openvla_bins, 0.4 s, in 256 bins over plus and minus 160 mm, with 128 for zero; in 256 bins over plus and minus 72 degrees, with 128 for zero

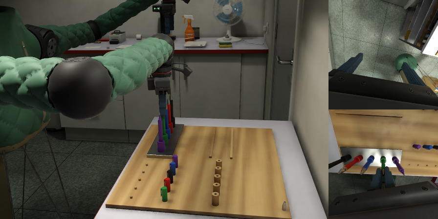R -5 5 1212, 4 94 34, 9 33 -94, 10. L 27 -387 1786, 4 94 34, -18 34 -93, 110. Base. Camera 555, -4 -94 -34

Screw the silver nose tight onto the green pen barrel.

129 128 128 131 206 156 0 128 128 128 128 128 128 255 128 128 128
